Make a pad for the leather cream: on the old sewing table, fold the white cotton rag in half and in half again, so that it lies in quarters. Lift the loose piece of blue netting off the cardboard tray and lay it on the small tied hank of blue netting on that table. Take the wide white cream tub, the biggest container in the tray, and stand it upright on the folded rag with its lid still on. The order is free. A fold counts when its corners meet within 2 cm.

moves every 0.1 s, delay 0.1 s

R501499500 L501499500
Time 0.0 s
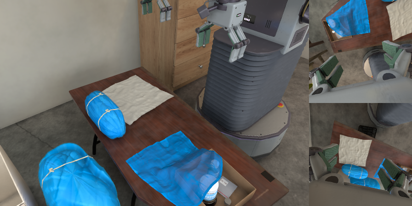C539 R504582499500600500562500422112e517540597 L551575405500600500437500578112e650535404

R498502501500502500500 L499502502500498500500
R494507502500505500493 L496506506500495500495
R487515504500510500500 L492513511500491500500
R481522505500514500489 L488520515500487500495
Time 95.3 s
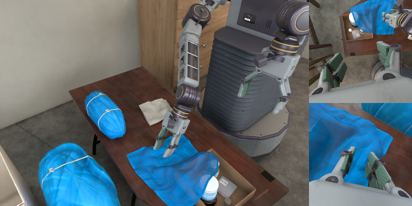C539 R511673393462584461428500570038e550587507 L580601379485598485431500573092e689542396

R502502502499500499490
hold
hold
hold
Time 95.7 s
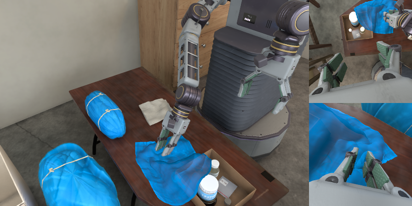C539 R511673393462584461428500570024e549586507 L580601379485598486431500573092e689542396

R502502502500500500490
hold
R502502501500500499496
hold
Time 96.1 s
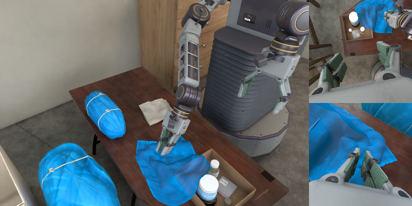C539 R511673393461584461428499570014e549586507 L580601378485598486431500573092e689542396

R502502502500500500494
R501502501500500500494
R500503501
R501503502499500500495
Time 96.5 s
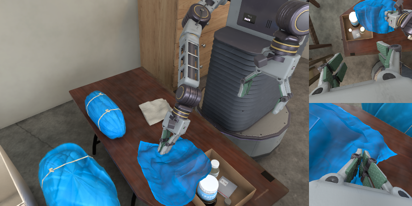C539 R511674393462584461428499570004e550587507 L580601379485598485431500573092e689542396

hold
hold
hold
R501494502
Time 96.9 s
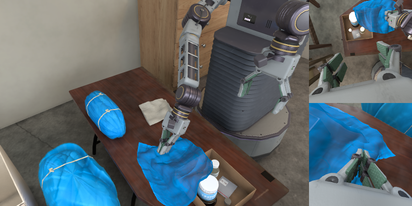C539 R511674392461583461428500570002e550587507 L580601379485598485431500573092e689542396

R501484502
R499468502
R498456502
R497449502
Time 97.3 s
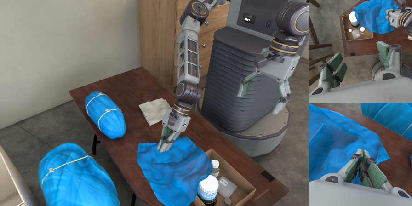C539 R511668393461583461428500570002e547582508 L580601378485598486431500573092e689542396

R496447502
R495447503
R493447504
R490448505500501499500
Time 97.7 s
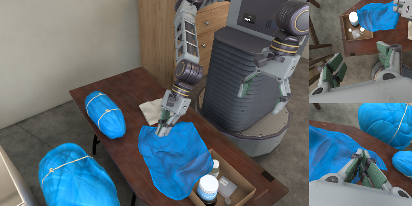C539 R509646393461583461428500570002e541568512 L580601378485598486431500573092e689542396

R487449506
R482451509500502500500
R478452511500503500500
R474455513500503500500
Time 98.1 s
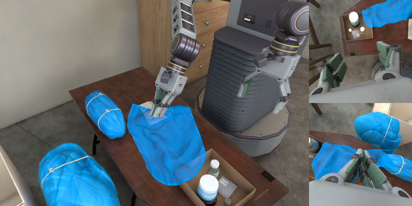C539 R503625395461584461430500571002e537558516 L580601378485598486431500573092e689542396

R472458513500503500500e500485504
R468460515500504500500e500488504
R467463516500504500500
R464466518500504500500
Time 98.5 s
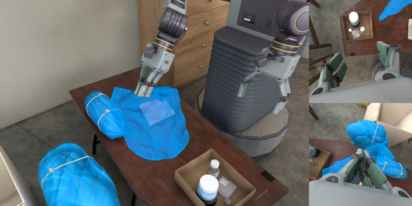C539 R493609400460584463433500574002e536551520 L580601378485598486431500573092e689542396

R462468519500504501500
R463470518500504501500
R467473517500504500500
R475479513500503500500
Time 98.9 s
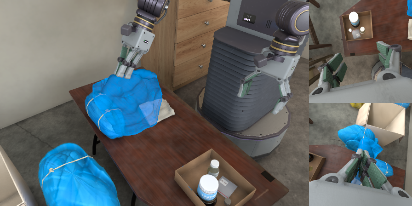C539 R475593408458584466437500578002e535548522 L580601379485598486431500573092e689542396

R484486510500502501500
R493493506
R497496504
hold
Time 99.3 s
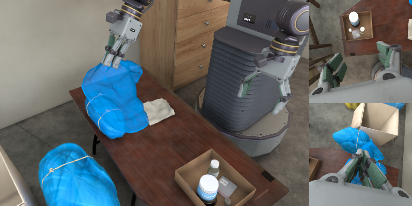C539 R467587411456584467440500580002e536548521 L580601378485598486431500573092e689542396

hold
hold
hold
hold
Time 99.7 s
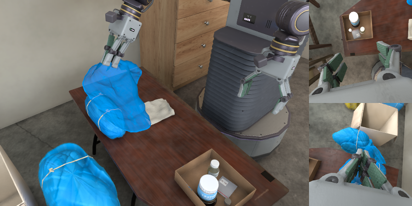C539 R467587411456584467440500580002e536548521 L580601378485598486431500573092e689542396

R502499502
hold
hold
R501498503
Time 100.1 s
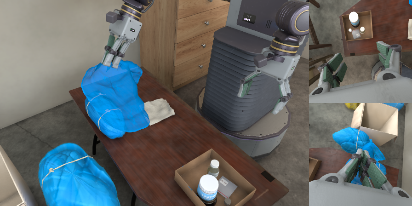C539 R467587411456584467440500580002e536548521 L580601378485598486431500573092e689542396

hold
hold
hold
hold
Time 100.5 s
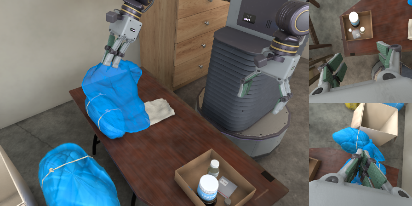C539 R467587411456584467440500580002e535548521 L580601378485598486431500573092e689542396

hold
hold
hold
hold
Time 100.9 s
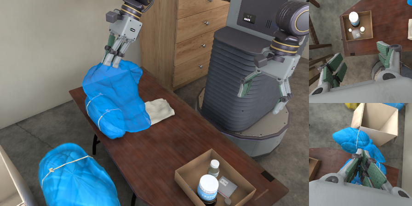C539 R467587411456584467440500580002e535548521 L580601378485598486431500573092e689542396

hold
hold
hold
hold
hold
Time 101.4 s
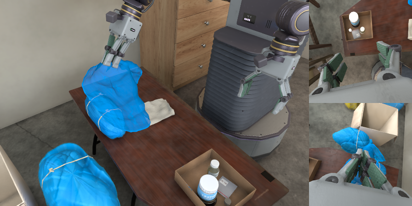C539 R467587411456584467440500580002e535548521 L580601378485598486431500573092e689542396

hold
hold
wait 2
R500499503 L499499500500499500500
R498504507 L495503496
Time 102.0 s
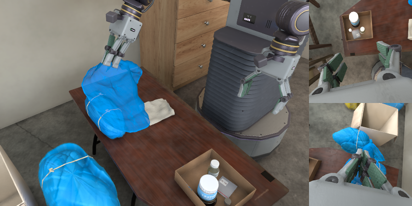C539 R467587411456584467440500580002e535548521 L580601378485598486431500573092e689542396

R494511512 L489509491501498500500
R488521519 L481517483502496499500
R484528526 L474523477502495499500
R481533530 L470527474502494499500
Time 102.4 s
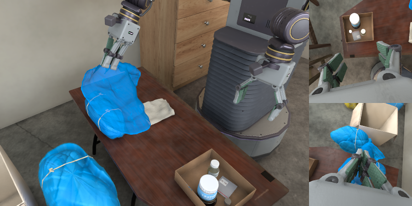C539 R464592415456584467440499580002e531548527 L575605374486598487429499570092e683543395

R481534531 L469528472502494499500
R481534530 L469529471502494499500
R481533529 L470528473502494499500e450517505
R482531528 L473525475501494500500e452517507
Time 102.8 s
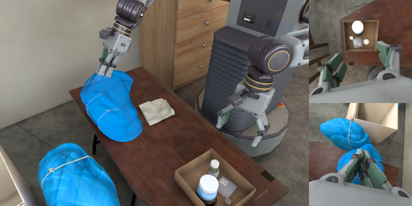C539 R456608428456584467440500580002e522552539 L562618361490599490423498564092e664548395

R484527525 L476523478500495500500
R486525524 L478523480500496500500
R486526523 L481526483501496500500
R485527523 L483529485501497500500
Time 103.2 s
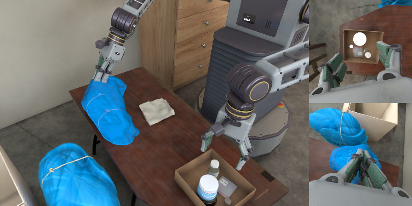C539 R449619437456584467440500580002e517557548 L552628352492599492419498558092e646556399

R485527524 L489527490500498500500
R484528525e496513508 L495522495e482525507
R485527524 L499512498
R486526523 L501505500
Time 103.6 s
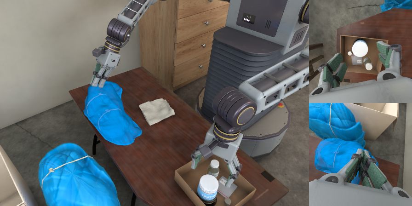C539 R441634448456584467440500580002e514561554 L545641346493600493416498555092e635566403

R489522519
R491516515500501500523
R495508508
R499500503500500500540
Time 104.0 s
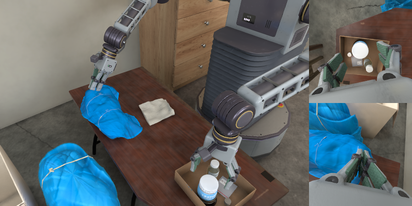C539 R436644456456584468440500580003e513566558 L545643346493599493416498555092e634568403

R501495501500500500532
R501494501
R501495501
hold
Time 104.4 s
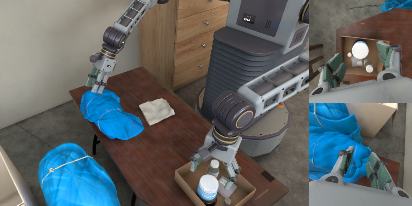C539 R435644457456584468440500580046e512566558 L545643346493599493416498555092e634568403

hold
hold
hold
hold
R501498499 L502498502
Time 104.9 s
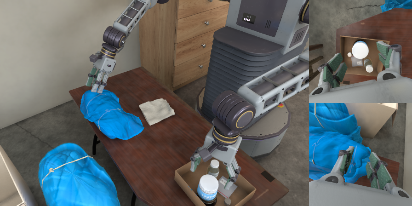C539 R435643457456584468440500580046e512566558 L545643346493599493416498555092e634568403

hold
hold
hold
R504491503 L501504501500500500496
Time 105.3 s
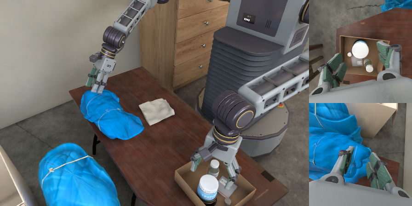C539 R435643457456584468440500580046e513566558 L545643346493599493416498555092e635568402

R506482506 L501512500500500500491
R509471510 L501520500
R512465515501499498509 L500524500500499500497
R512464525503499496500 L499524500
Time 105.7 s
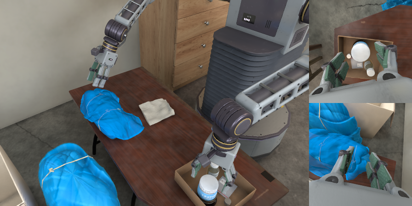C539 R438635460456584468440500580046e512562562 L545650345493600493416498554081e633571403

R511469535506499493521 L499522500
R510475543507499490500 L500519500
R509479546508499489510 L501514500499500500484
R507483545509499489500 L501507501
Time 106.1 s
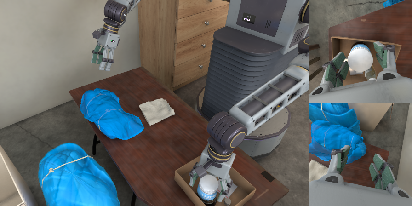C539 R443623475466590474439500579069e511555575 L544660345493600493416498554078e629578407

R507484541508499490506e502492514 L502501501499500500482
R505487531506499492500e502493508 L502498501
R504491521505499494500e501499503 L502497501500500501500
R503495511 L502497501500500501494
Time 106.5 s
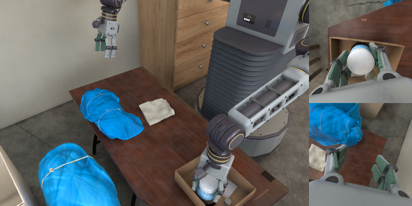C539 R445618490478596483438500578080e512551584 L544661345493599492416498554058e628580407

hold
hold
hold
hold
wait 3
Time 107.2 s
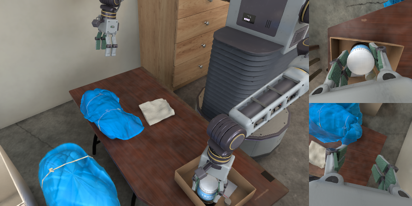C539 R445617492480597484438500578080e512551585 L544661345492599492416498554058e628579407

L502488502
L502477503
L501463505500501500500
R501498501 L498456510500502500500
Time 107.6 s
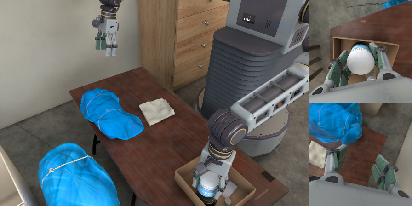C539 R445617492480597484438500578080e512551585 L544655345492599492416498554058e630576405

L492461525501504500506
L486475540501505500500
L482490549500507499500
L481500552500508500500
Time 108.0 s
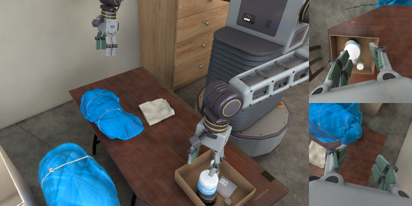C539 R445617492480597484438500578080e512551585 L539641358492599493419498559057e635566402

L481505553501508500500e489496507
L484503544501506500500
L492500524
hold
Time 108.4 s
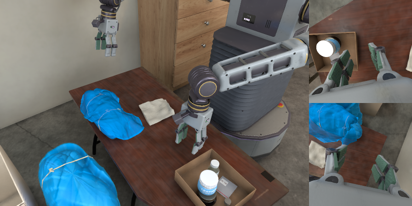C539 R445617492480597484438500578080e512552585 L532643378492599494426498567054e633563404

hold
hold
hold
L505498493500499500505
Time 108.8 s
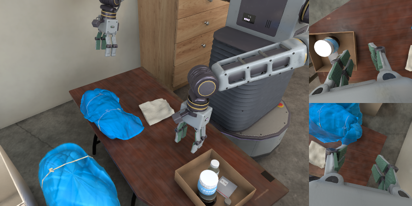C539 R445617492480597484438500578080e512552585 L532643378492599494426498567054e632563404

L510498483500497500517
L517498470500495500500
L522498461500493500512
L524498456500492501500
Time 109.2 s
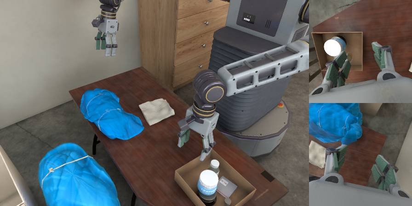C539 R445617492480597484438500578080e512552585 L535643371492599494423498564071e635563403

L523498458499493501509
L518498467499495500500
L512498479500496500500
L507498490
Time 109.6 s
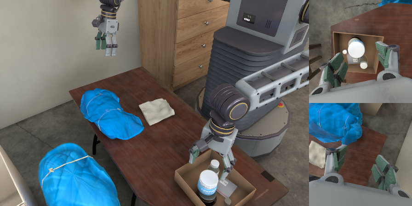C539 R445617492480597484438500578080e512552585 L545643352492599493417498556088e638566401

hold
hold
hold
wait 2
L500499500
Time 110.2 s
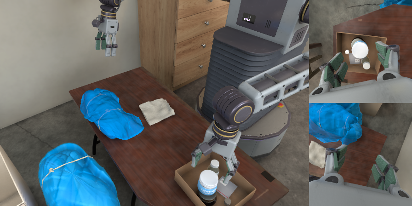C539 R445617492480597484438500578080e512552585 L546643350492599493416497554088e639566400

hold
hold
hold
L501505500
L501513500499500500495
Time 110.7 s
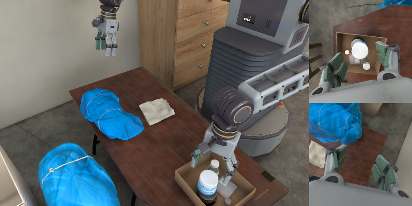C539 R445617492480597484438500578080e512552585 L546643350492599493416497554088e638566401

L500522500
L500525499500500500492
L500526499
L500524499
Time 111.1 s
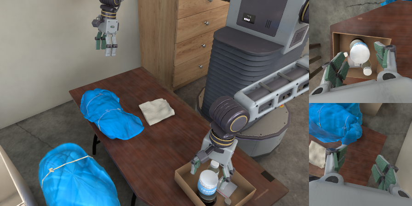C539 R445617492480597484438500578080e512552585 L545652350493599493416498554079e636571402

L499520499
L500515499
L501507501
L502501500499500500497
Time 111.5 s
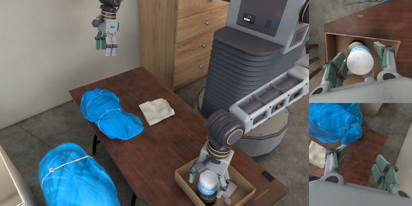C539 R445617492480597484438500578080e512551585 L545661349493599493416498554079e632577404

hold
L501498501500500500485
hold
hold
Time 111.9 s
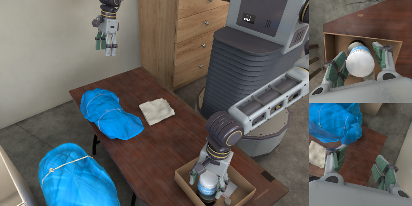C539 R445617492480597484438500578080e512551585 L545662349493599492416498554068e632578404

hold
L502498501500500501488
hold
L501498500500500500500
